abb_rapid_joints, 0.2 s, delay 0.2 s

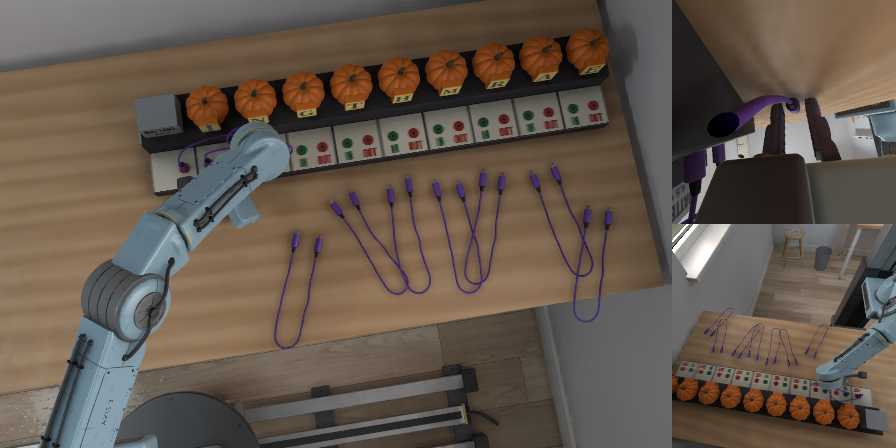R joints 25 74 -26 49 -1 124 -23, 588 -283 15, -23 59 -77, -94 -35 1, 22. Torso joints 530. Base. Camera 330 -474 1200, 15 -3 -99, -17 -99 0
MoveAbsJ [25.4,73.6,-26.4,48.8,-0.8,123.9,-23.1], vmax, fine, tool0;
g_MoveTo 21.7;
Set_torso [530.3];
Set_base [0.0,0.0,0.0];

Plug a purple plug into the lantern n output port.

MoveAbsJ [25.4,73.7,-26.4,48.8,-0.6,123.8,-23.0], vmax, fine, tool0;
g_MoveTo 0.0;
Set_base [0.0,-0.1,0.0];
